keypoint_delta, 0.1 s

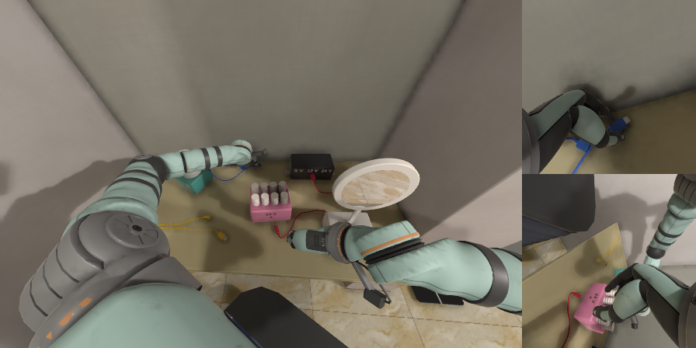R 74 411 170, 7 87 49, -99 0 13, 18, tips 12 18 105, 13 60 105, 5 37 63. L -56 560 592, 33 94 9, 28 0 -96, 15, tips 13 -20 105, 13 -59 105, 5 -36 63. Base. Head 35 42. Camera 1385, -5 73 68, 100 6 0

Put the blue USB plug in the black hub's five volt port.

R500500500t500500500i500500500m500500500 L501512500501500496498500505t500500500i501500500m500500500 B500500500 E500500
